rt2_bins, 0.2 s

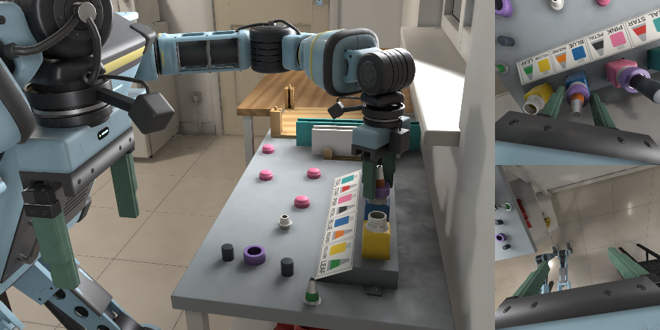R 340 -314 271, 0 0 -100, 0 -100 0, 110. L 613 144 112, 0 -1 -100, 54 84 -1, 48. Base. Camera 581 -666 515, -23 88 -41, 97 23 -5

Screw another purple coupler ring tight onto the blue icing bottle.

0 128 128 128 128 128 128 0 128 128 128 128 128 131 143 128 128 128
